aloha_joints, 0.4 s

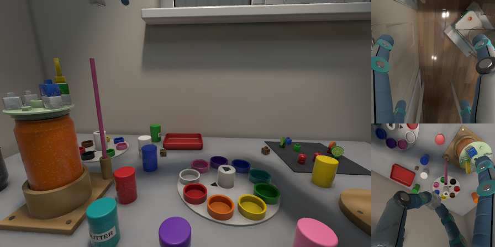R joints 121 49 -83 81 113 -104 29, 478 -166 362, 8 -15 -99, 88 48 0, 12, tips 0 -12 122, 76 0 122, 0 13 122, -76 0 121. L joints 96 71 -52 107 -64 113 -25, 389 266 340, 0 0 -100, 0 -100 0, 126, tips 0 73 123, 73 0 123, 0 -73 123, -73 0 123. Torso joints 394. Base. Head -42 16. Camera 147 -62 232, 71 -64 -28, -67 -74 0
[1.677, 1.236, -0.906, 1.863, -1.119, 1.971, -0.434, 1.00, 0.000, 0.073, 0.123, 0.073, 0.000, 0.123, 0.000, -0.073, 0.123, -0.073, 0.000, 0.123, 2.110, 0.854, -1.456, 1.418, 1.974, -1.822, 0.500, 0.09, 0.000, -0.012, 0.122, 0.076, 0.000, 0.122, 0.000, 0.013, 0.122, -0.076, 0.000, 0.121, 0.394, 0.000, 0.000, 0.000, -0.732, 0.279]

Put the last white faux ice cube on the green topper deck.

[1.677, 1.235, -0.906, 1.864, -1.119, 1.970, -0.433, 1.00, 0.000, 0.073, 0.123, 0.073, 0.000, 0.123, 0.000, -0.073, 0.123, -0.073, 0.000, 0.123, 2.112, 0.593, -1.431, 1.187, 1.935, -1.792, 0.345, 0.00, 0.000, 0.007, 0.110, 0.076, 0.000, 0.122, 0.000, -0.015, 0.102, -0.076, 0.000, 0.121, 0.394, 0.000, 0.000, -0.001, -0.731, 0.279]
